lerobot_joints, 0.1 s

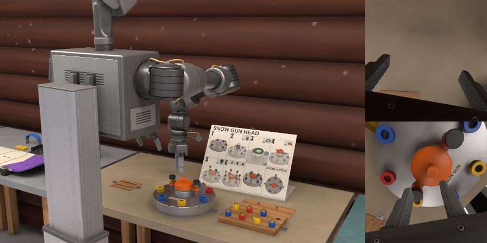R joints 86 0 -118 101 -63 -9 48, 415 -28 157, 0 0 -100, -62 -79 0, 42. L joints 83 39 -114 109 -51 -40 -28, 548 260 174, 47 0 -88, 0 -100 0, 110. Torso joints 925. Base. Camera -961 -1136 788, 76 60 -23, 62 -79 -1
{"right_j1.pos": 86.1, "right_j2.pos": 0.0, "right_j3.pos": -117.9, "right_j4.pos": 100.6, "right_j5.pos": -63.2, "right_j6.pos": -8.8, "right_j7.pos": 47.5, "right_grip.pos": 39, "left_j1.pos": 82.7, "left_j2.pos": 38.7, "left_j3.pos": -114.4, "left_j4.pos": 108.7, "left_j5.pos": -50.8, "left_j6.pos": -39.8, "left_j7.pos": -28.1, "left_grip.pos": 100, "t1.pos": 925.2, "forward.pos": 0.0, "left.pos": 0.0, "turn_left.pos": 0.0}

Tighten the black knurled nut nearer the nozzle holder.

{"right_j1.pos": 88.0, "right_j2.pos": 1.9, "right_j3.pos": -120.8, "right_j4.pos": 102.8, "right_j5.pos": -60.1, "right_j6.pos": -8.4, "right_j7.pos": 24.2, "right_grip.pos": 39, "left_j1.pos": 82.7, "left_j2.pos": 38.6, "left_j3.pos": -114.4, "left_j4.pos": 108.6, "left_j5.pos": -50.9, "left_j6.pos": -39.8, "left_j7.pos": -28.0, "left_grip.pos": 100, "t1.pos": 925.2, "forward.pos": 0.0, "left.pos": 0.0, "turn_left.pos": 0.0}
